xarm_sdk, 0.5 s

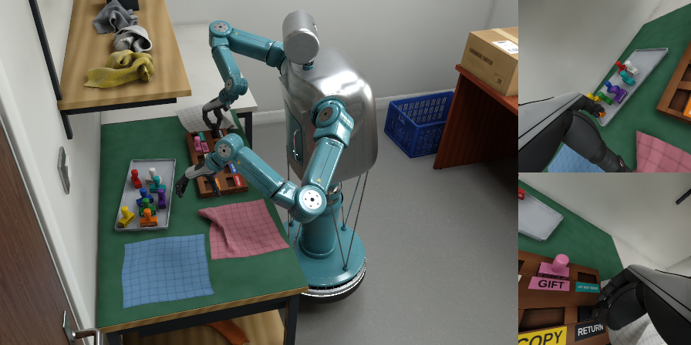R 425 -195 872, -2 -1 -100, 78 -62 -1, 14, tips 15 31 124, 21 59 125, 4 61 125. L 547 265 917, 0 0 -100, -94 33 1, 96, tips 15 12 123, 21 -106 124, 4 -106 125. Base. Camera 660 1445 1901, -20 -77 -61, -97 25 1
right.set_servo_cartesian([425.3, -195.4, 871.7, -179.2, 1.1, 51.5])
right.set_gripper_position(122)
right.move_thumb(15.4, 31.2, 124.0)
right.move_index(20.7, 58.7, 125.1)
right.move_middle(3.9, 61.3, 125.0)
left.set_servo_cartesian([547.5, 264.6, 917.0, 179.7, 0.1, -109.4])
left.set_gripper_position(850)
left.move_thumb(15.2, 12.0, 123.1)
left.move_index(21.2, -105.7, 124.2)
left.move_middle(4.0, -106.3, 125.4)
base.move(0.0, 0.0, 0.0)

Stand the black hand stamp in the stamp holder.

right.set_servo_cartesian([425.4, -195.5, 871.3, -179.2, 1.1, 51.5])
right.set_gripper_position(296)
right.move_thumb(15.1, 18.8, 124.3)
right.move_index(21.0, 72.9, 125.3)
right.move_middle(3.7, 72.5, 125.1)
left.set_servo_cartesian([547.8, 264.8, 916.8, 179.7, 0.1, -109.4])
left.move_middle(4.0, -106.9, 125.7)
